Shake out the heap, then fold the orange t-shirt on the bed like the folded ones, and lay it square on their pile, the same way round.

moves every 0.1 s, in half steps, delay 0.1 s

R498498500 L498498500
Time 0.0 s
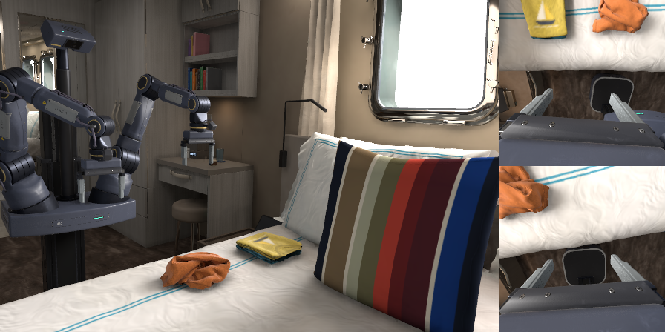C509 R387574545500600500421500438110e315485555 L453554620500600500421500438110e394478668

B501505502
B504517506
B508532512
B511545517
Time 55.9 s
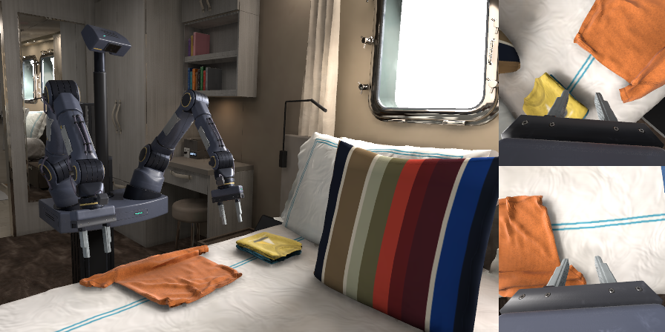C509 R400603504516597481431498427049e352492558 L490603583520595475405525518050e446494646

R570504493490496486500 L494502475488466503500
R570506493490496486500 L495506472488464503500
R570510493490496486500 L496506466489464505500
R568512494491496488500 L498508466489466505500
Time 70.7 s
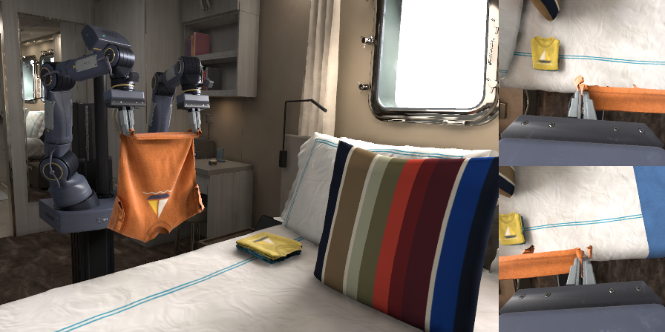C509 R411521537515598486429500429004e336476585 L456521583514598485429500430003e411475660

hold
hold
R497498503 L497498505e493498498
R493498504 L493498506
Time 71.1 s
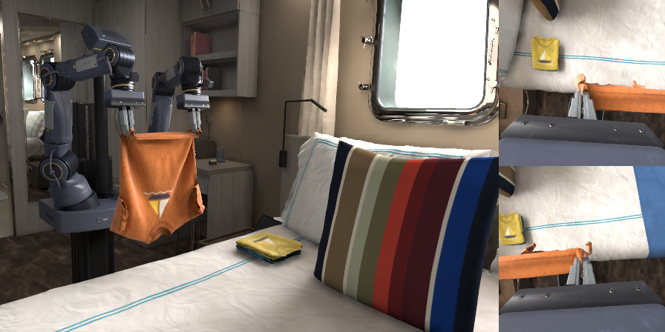C509 R411521537515598486429500429004e336476585 L456521583514598485429500430003e411475660

R487498507 L488498509
R482498511 L484500512
R477498516500500502500 L478500518502500501500
R474500519 L472500519
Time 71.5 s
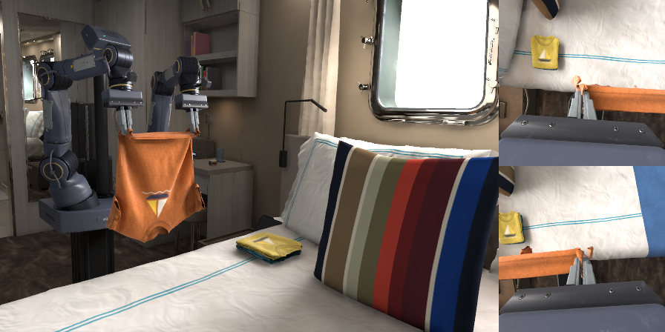C509 R409521539515598486429500429004e333475586 L454521584514598485429500430003e410474661

R468502522 L468500522
R464502523502500501500 L465502525502500501500
R461502526 L461504528
R459506526 L460506528
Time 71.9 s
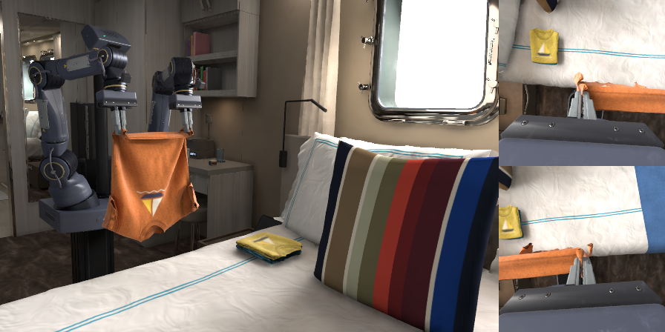C509 R402521543514598487430501429004e326475586 L448521589513598487429500430003e409474667

R458508529500500502500 L458508531500498502500
R456510529 L456510531
R459514526500500502500 L461514528
R462516523500500502500 L463516527502500500500
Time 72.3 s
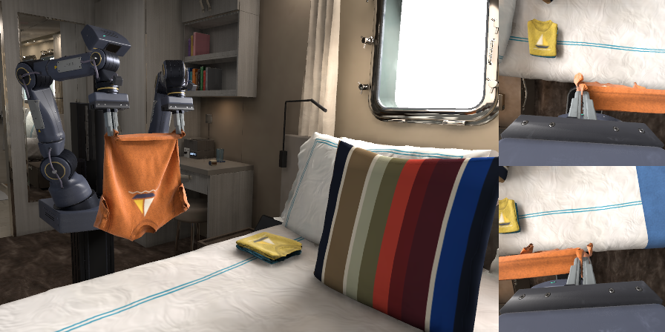C509 R395523548513598487430500429004e316475586 L440523594513598487430499429003e410474676

R470516522 L471518524
R474518519 L474518521
R481520515 L481520515
R486524510 L486522512
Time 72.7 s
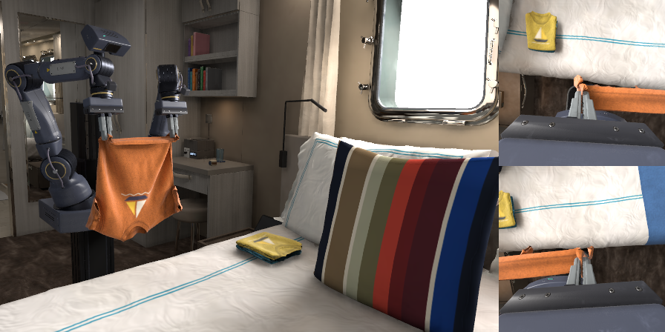C509 R388527553513598487430500429004e307477585 L433527598513598487430500429003e412475682

R490532509 L490532509
R493540506 L494542508
R495552505498500499500 L498552507498500499500
R497558503497500497500 L499558504495500497500
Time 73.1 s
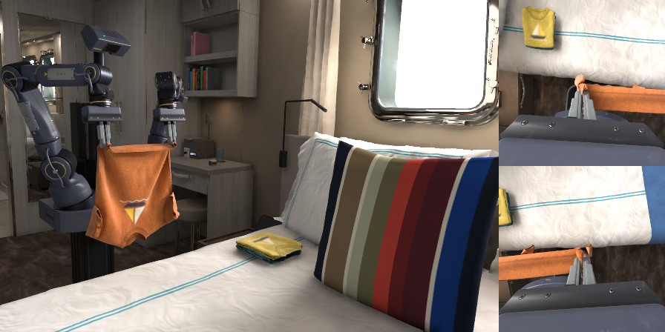C509 R387535554513598487430500429004e305477584 L432535600513598487430500429003e413475684

R501558498495500495500 L504558499495500495500
R509558487494500493500 L512558489494500493500
R524560474492500494500 L527560475494500493500
R540560460492500492500 L542560461494500491500
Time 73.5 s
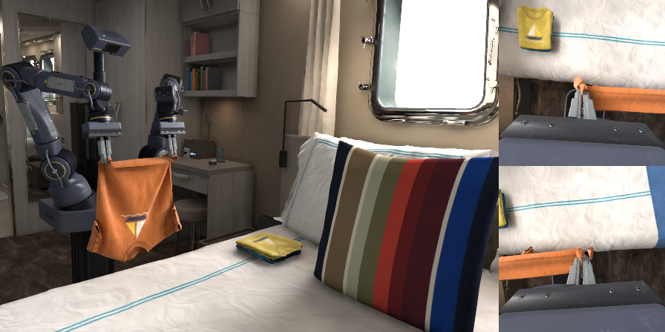C509 R388547553516597484430500429004e304478584 L433547598516597484430500429003e414475685

R550562451492500492500 L552562452492500492500e473492430
R555564446491500490500 L557566447491500490500
R554568444492500492500e594494506 L557568447491500490500
R555570446490500492500e599500501 L555570448492500492500
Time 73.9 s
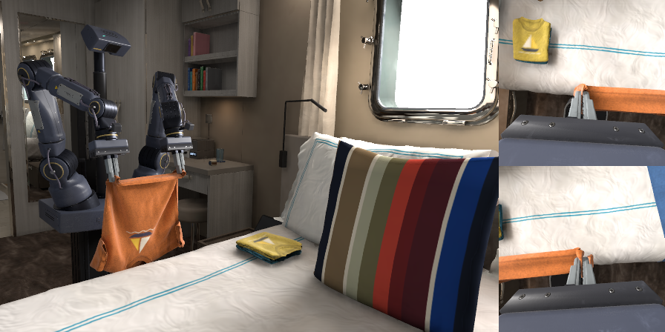C509 R397559544521596480430500429004e317475585 L442559589521596480430500429003e409474671

R555574446490500492500 L557574447490500492500
R556576443492500492500 L559576445490500492500
R558578441492500492500 L561578444492500492500
R562580440492500492500 L562582442494500491500
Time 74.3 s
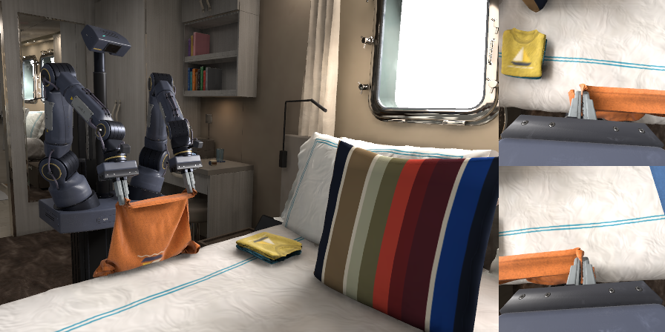C509 R408574533526593475430500429004e338477583 L453574578526593474430500429003e409476652

R560580440492500492500 L562580442492500492500
R559578438492502492500 L562580442492500492500
R560574440492500492500 L561576444492502492500
R560574442492500492500 L561574444492502494500
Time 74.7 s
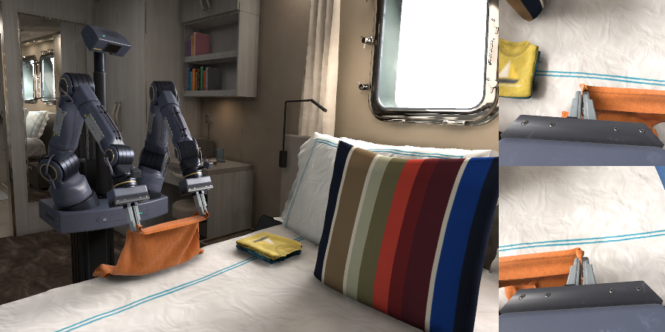C509 R421591520530590470430500429004e357485574 L466591566531590470430500429003e416486633

R558574443492500492500 L563572444492500494500
R560572440492500492500 L562572442492500492500
R559570438494500491500 L560572442492500492500
R558566443494500493500 L561568444494500491500
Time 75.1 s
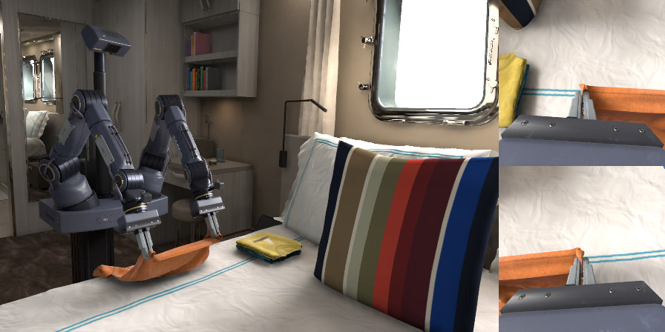C509 R433606508535587465430500429004e371499564 L478606554534587465429500429003e425499619

R555564446492500494500 L559564447494500493500
R553560448492500494500 L554560450494500493500
R546550452494502493500 L549550455495500495500
R540540460495502495500 L542540461495500495500
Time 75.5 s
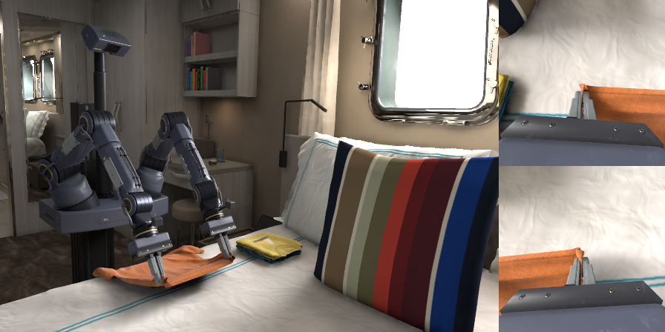C509 R446621496539584462430500429004e380515556 L491621541539584462429500429003e432515609

R533532465495500497500 L538534468
R526526473497500497500 L529528476497500497500
R516514482 L517516486497500497500
hold
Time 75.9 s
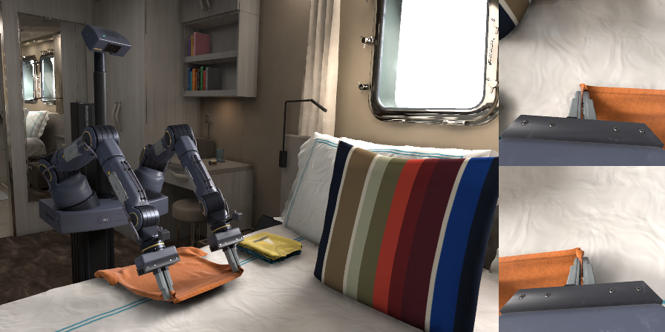C509 R452628489541582460430500429004e384527552 L497628535540582460429500429003e437527605

hold
hold
R504506493498500499500 L509504496
R511512487 L514512488
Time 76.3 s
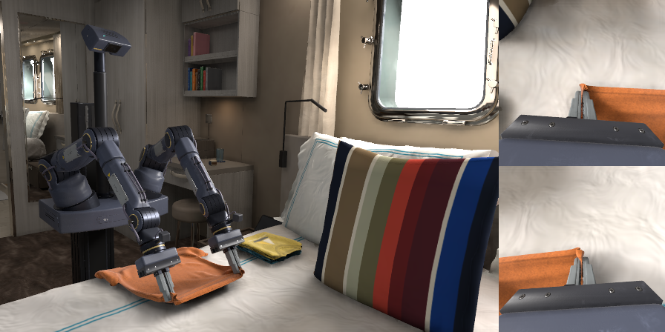C509 R453628489541582460430500429004e384528552 L498628534541582459429500429003e437528605

R515514486 L516514488500500498500
R511508487 L512510491
R506504492 L511504493
R505502495498500499500 L507502494
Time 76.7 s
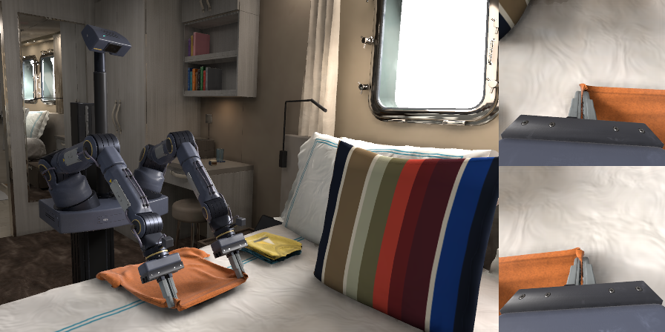C509 R456630486541581459430500429004e385533550 L500630532541581459429500429003e438533604

R503502497 L503502497
hold
R500498498
hold
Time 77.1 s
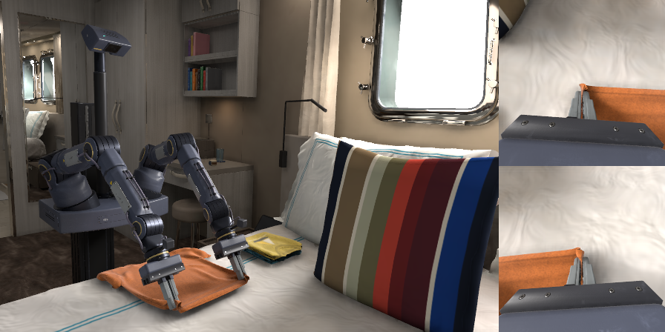C509 R457631485542581459430500429004e385535550 L501631531541581459429500429003e439534603

hold
hold
R498498500500500500540 L500498502498500499540
R496498501500500500540 L500500502498500499540
R496498499500502500540 L501500504500498500540
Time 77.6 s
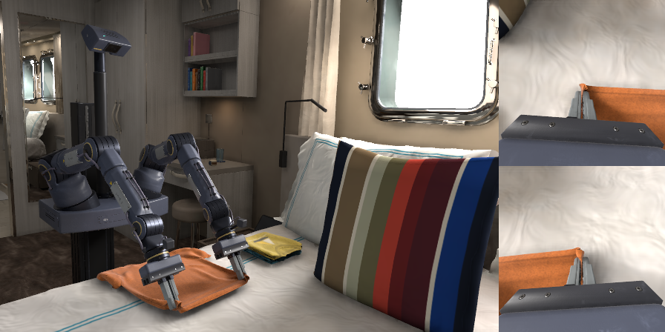C509 R457631485542581459430500429004e385535550 L502631531542581458429500429003e439534604

R498498500500502500540 L500498502500498500540
L498498500500500500530
hold
hold
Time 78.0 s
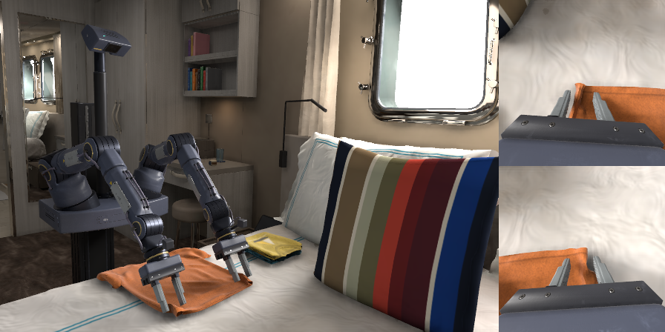C509 R456631485542581459429500429044e385535550 L502631531542581459430500429043e439535603

hold
R498498500
R498500500 L500498502
R496500499
L501500504
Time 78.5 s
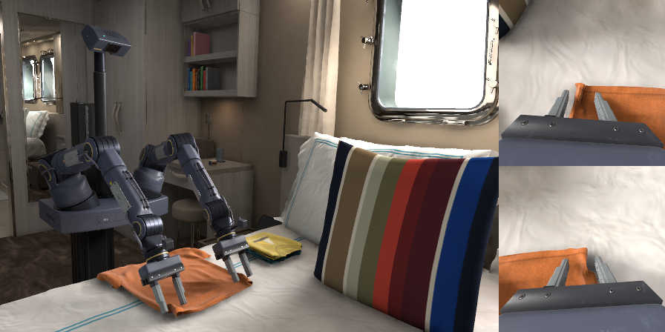C509 R456631485542581459429500429049e385535550 L502631531542581459430500429049e439535603

R496500499 L501500504
L501500504
L500500502
R498498500
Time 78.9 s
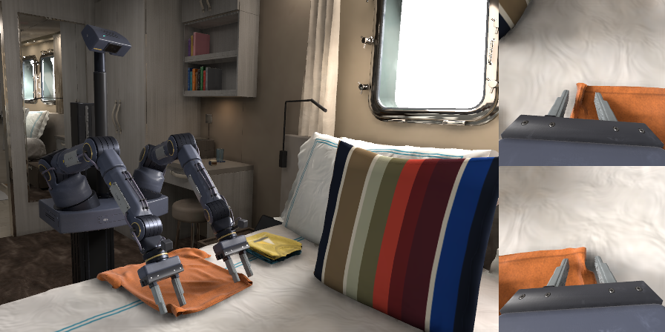C509 R456632484542581459429500429049e385535549 L502632531542581459430500429049e440535604

hold
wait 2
R497490503 L501490504
R492478502 L502478508
R486458503 L501458514
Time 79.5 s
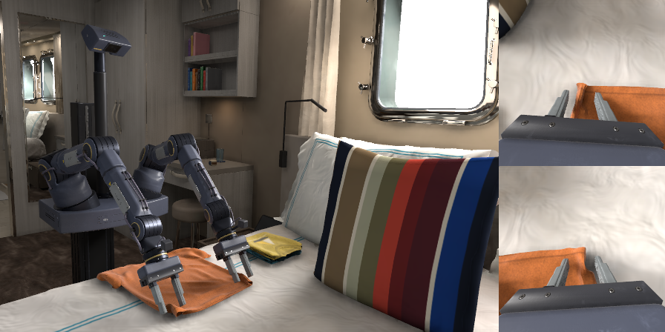C509 R455632484542581459429500429049e385535549 L502632531542581459430500429049e440535604

R480442503 L500446518
R470430503 L503434528
R458432506 L502432541
R442442506503500503500 L501440553502500501500
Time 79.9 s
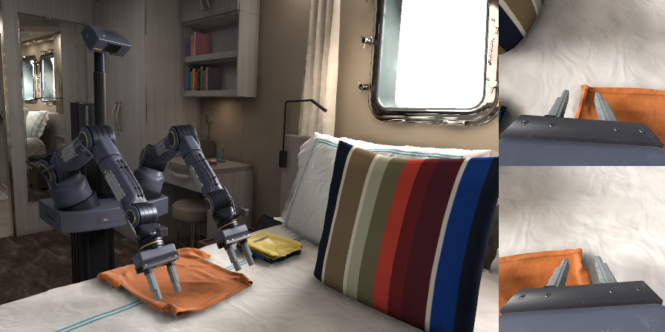C509 R452621485542581459429500429049e381525550 L503622535542581458430500429049e440525608

R429454505506500507500 L499452564505500505500
R417464504511500510500 L496464575511500510500
R405468507514500515500 L494468588514500515500
R397472506517500519500 L488472595517500519500
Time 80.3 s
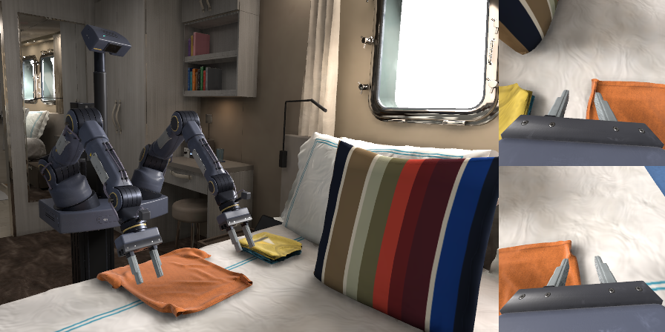C509 R438611486539584462429500429049e370512550 L503611548539584461430500429049e441512617

R393478509519500520500 L486476604519500520500
R390482514521500520500 L480480604522500522500
R391486518521500520500 L477486602522500522500
R397492525519500520500 L471492600521500520500
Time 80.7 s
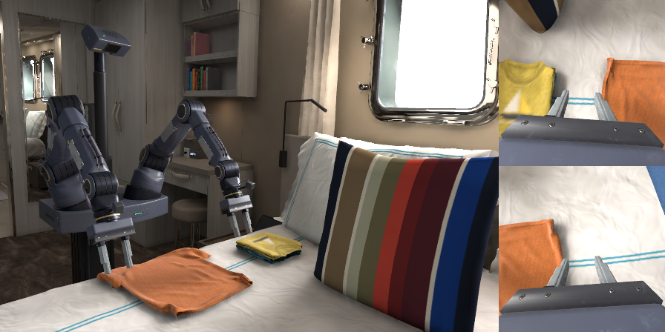C509 R419607487529591471429500429049e357504548 L501607565529591471429500429049e445502630

R403498532517500521500 L468498596519500518500
R409500539517500519500 L466500590517500519500
R409500542516500517500 L464500591517500519500
R411500548516500515500 L460500590516500517500
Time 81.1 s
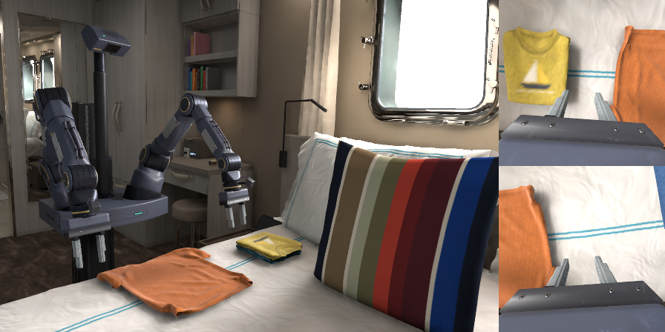C509 R396606494514598485430500429049e348498549 L494606587515598485429500429049e445497640

R413500550516500515500 L459500584516500515500
R423498547514500515500 L461500575513500513500
R440498541511500512500 L467498559511500512500
R460498530508500508500 L475500543508500508500
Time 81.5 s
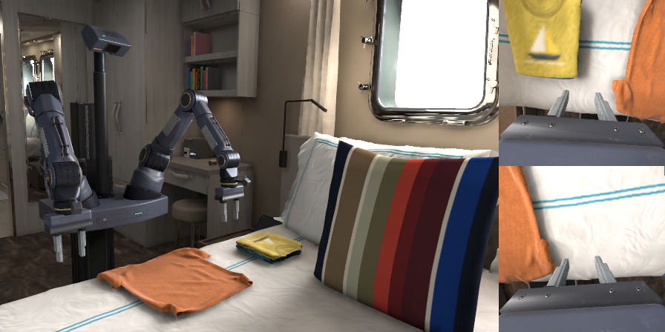C509 R381606502506600495429500429049e341494551 L487606602505600495429500429049e444492647

R474500519505500505500 L484500527505498505500
R488500509 L493500512
R495498505 L497498505
R499498502
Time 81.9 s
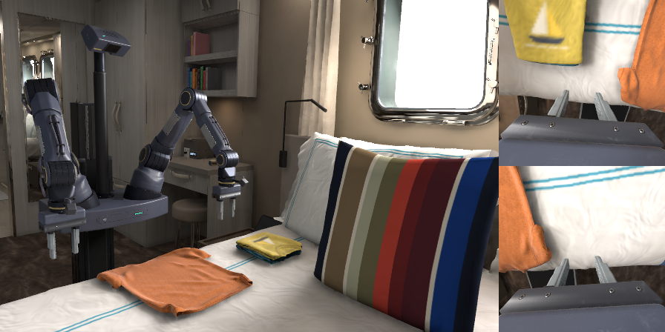C509 R373606508500600500430500429049e339492552 L483606610500600500430500429049e444491649

hold
hold
hold
R503498505500500500491 L500498498500502500491
R507498511 L501498494498502499500
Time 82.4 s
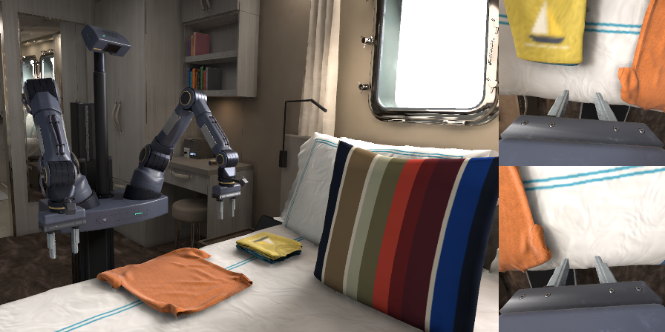C509 R373606508500600500430500429049e339492552 L483606610500600500430500429049e443491649

R513498520498498499500 L501498487497502497500
R521498526495498497500 L500496482494502493500
R529498536495498495500 L500494473492502492500
R538500546494496493500 L502494467489504490500
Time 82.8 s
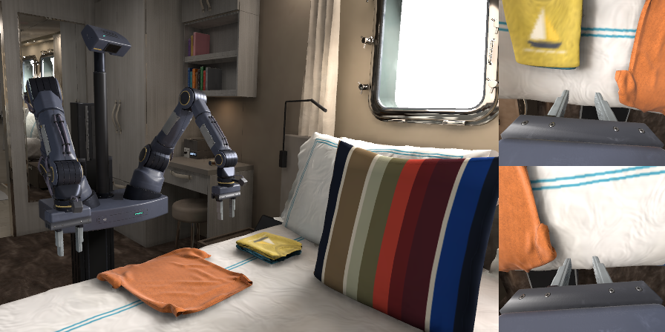C509 R376606512502600498430500428040e340491554 L483605607503600497429500430049e443491649

R547500557492496492500 L505496460487504489500
R552500563491494490500 L505496453487506487500
R555500567491494490500 L504496450487506487500
R555502567491494490500 L504496450487504487500
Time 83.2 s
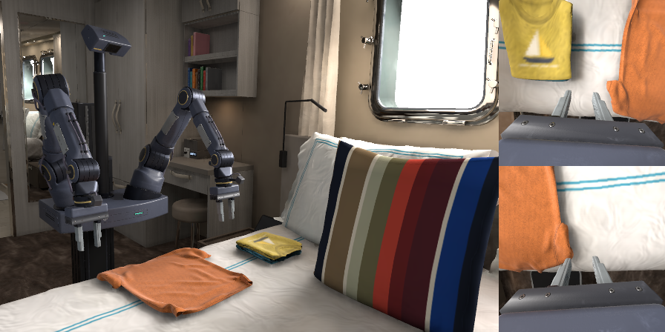C509 R386606523508599493433500426040e343488559 L484605598511599488426500432040e442491647

R558502570491494490500 L506496447487504489500
R558502570491494490500 L508496447487506489500
R558504568493494489500 L510496446487506489500
R558504570493492489500 L509496444487504489500
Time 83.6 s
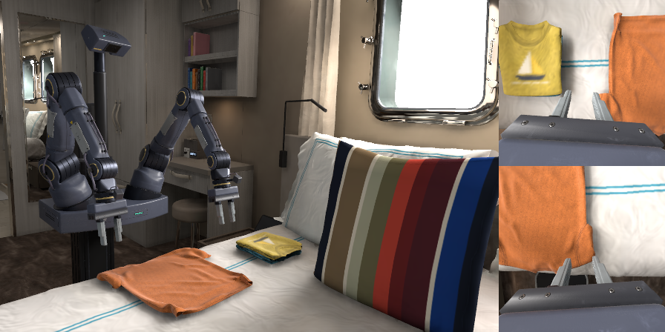C509 R399607537515598487436500423040e349486567 L486604587518596479424500435040e441492643

R558504570493492489500 L507496445487504491500
R561504574491492490500 L509498442487504491500
R563504575491490490500 L511502442489504490500
R567506581491488488500 L511506436489504490500
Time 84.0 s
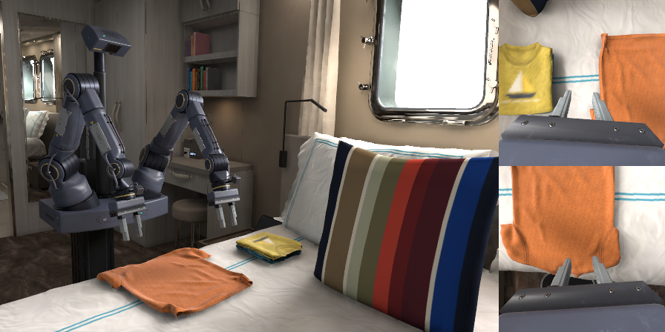C509 R411608552523596483440500420040e359485577 L488604576524592470422500437040e441494639

R572510585492488485500 L512514429487506491500
R575512589492488485500 L513520427488506493500
R575514589492486485500 L514526429490504492500
R573516589492486485500 L516528428490504492500
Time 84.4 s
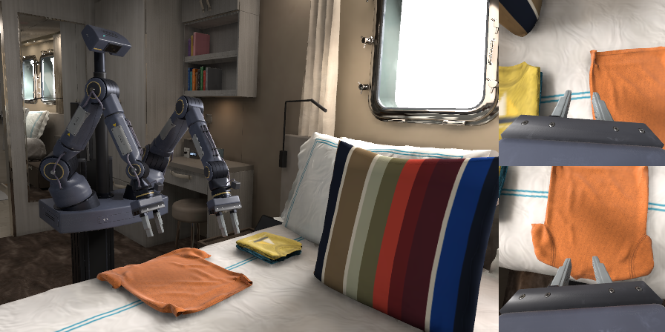C509 R427610569533592480448500415040e370487594 L491608561528588462420500440040e442500631

R564516579492488485500 L515530435490504492500
R558518570493490487500 L515532441492504494500
R551520558496492491500 L511532450495502495500
R541522543497494495500 L511530458
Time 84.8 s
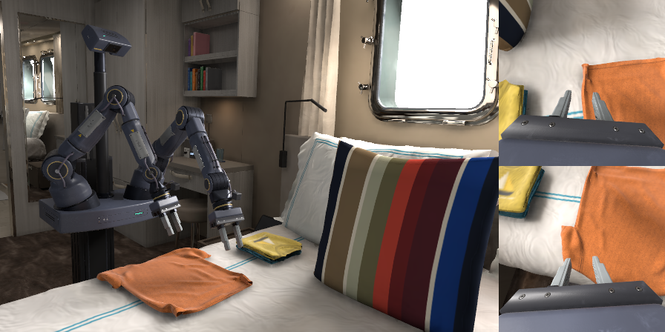C509 R440614585543588478455500411040e379494613 L494614547531585457418500442040e444510622

R530522530 L509528469498500499500
R522524522 L507528478
R515524513 L506526484
R511522510 L503522489
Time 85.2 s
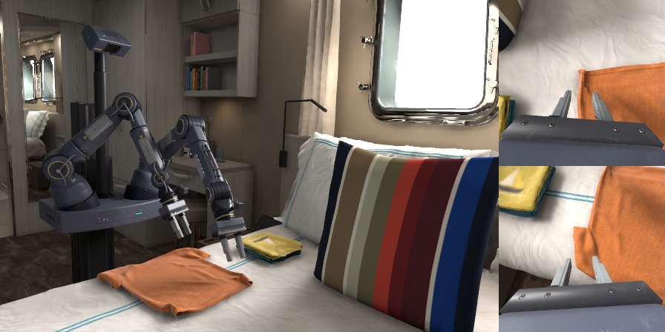C509 R446619591545587478456500410040e384500621 L496621541531584456418500442040e446518616

R507520504 L502518493
R502516501 L501512496
R500510500 L500508498
R500506500 L498504499
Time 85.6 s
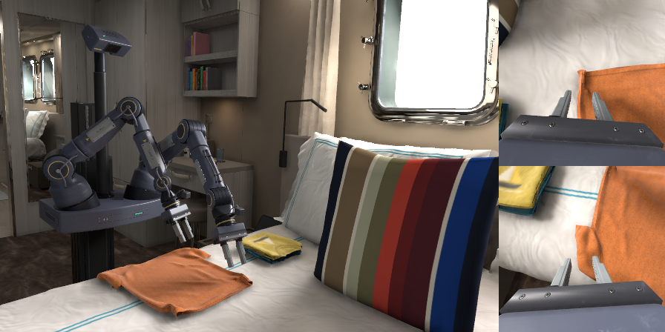C509 R448623591545587478456500410040e387504622 L497625540531584456418500442040e447522615

hold
hold
hold
R498506500 L498504500
R498514500 L500512500
